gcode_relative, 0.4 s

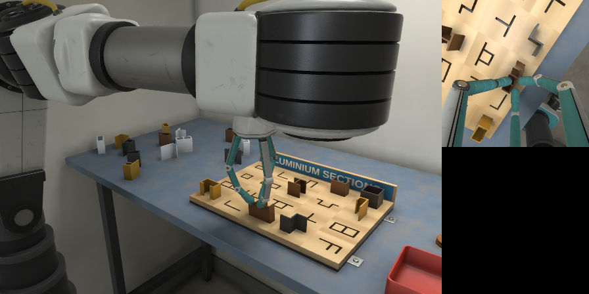R 363 -325 862, 6 -1 -100, -100 -5 -6, 13, tips 0 -14 199, 11 6 199, -11 6 199. Base. Camera -139 -729 1217, 66 67 -35, 71 -71 -2

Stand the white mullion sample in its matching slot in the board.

G91 G1 X31.1 Y75.2 Z7.0 A0.0 B0.6 C-5.6 S13.7
